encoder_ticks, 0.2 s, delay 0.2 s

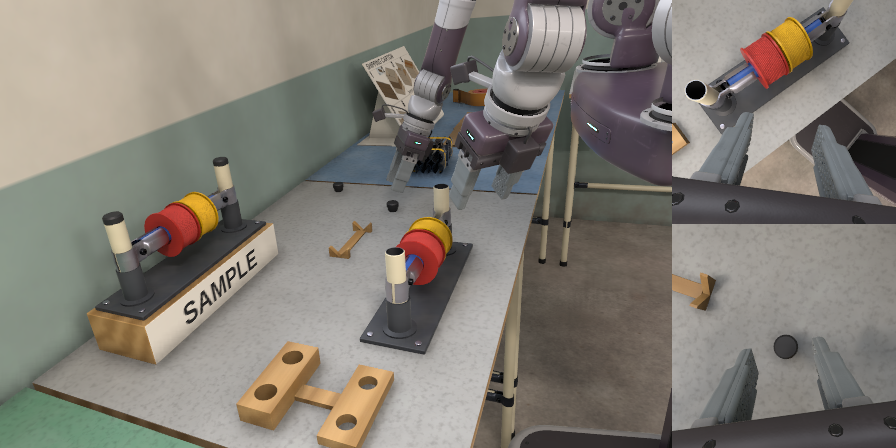R joints 14 23 67 72 -79 -12 -130, 476 -248 71, 39 11 -92, 28 -96 1, 52. L joints 25 8 27 137 80 28 18, 310 191 216, 24 -39 -89, -85 -52 0, 56. Torso joints 805. Base. Camera 341 853 476, 23 -88 -41, -97 -21 -10
2208,2307,2807,2867,1153,1915,569,52,2329,2133,2358,3603,2964,2364,2256,56,805,0,0,2048

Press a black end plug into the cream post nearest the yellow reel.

2211,2347,2804,2838,1149,1910,566,52,2329,2134,2357,3603,2963,2364,2256,56,805,0,0,2048
